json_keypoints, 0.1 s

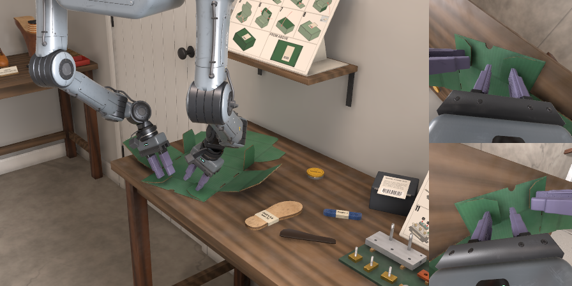R 215 -52 34, 1 46 -89, 1 89 46, 40. L 214 59 33, -1 -47 -89, 1 89 -47, 39. Base. Camera -1021 -898 850, 77 48 -42, 53 -85 0
{"right": {"points": [213.8, -108.0, 139.8, 214.2, -78.9, 19.6, 214.8, -25.6, 47.6]}, "left": {"points": [214.5, 114.6, 139.6, 214.1, 85.0, 19.6, 213.5, 32.5, 47.2]}, "base": [0.0, 0.0, 0.000]}

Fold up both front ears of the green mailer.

{"right": {"points": [213.7, -112.9, 163.9, 214.2, -90.3, 42.3, 214.8, -35.4, 67.5]}, "left": {"points": [214.6, 119.5, 163.2, 214.3, 95.4, 42.0, 213.7, 41.4, 67.3]}}
